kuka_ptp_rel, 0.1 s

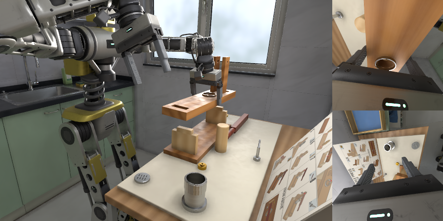R joints 101 66 -76 119 -96 97 141, 440 -280 344, 42 -6 -91, -91 -3 -42, 76. L joints 90 19 -90 86 -98 101 145, 476 90 199, 4 23 -97, -98 20 1, 100. Torso joints 452. Camera 701 -719 421, -43 85 -31, 89 45 1

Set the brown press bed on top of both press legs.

L: GRIP(89.7)
